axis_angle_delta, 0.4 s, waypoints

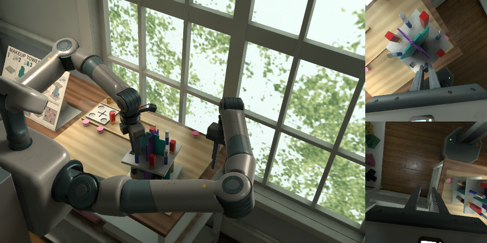R 492 -481 278, -10 -1 -100, 0 100 -1, 36. L 438 -149 229, 8 -4 -100, -50 -87 0, 15. Base. Camera -517 -853 1372, 68 36 -64, 50 -86 5

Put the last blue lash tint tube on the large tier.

right position: 0.0 0.0 0.0
left position: -0.1 0.0 -0.1; rotation: 0.30 0.53 -0.80 0.8; gripper: 4.0
base: 0.0 -0.1 0.0
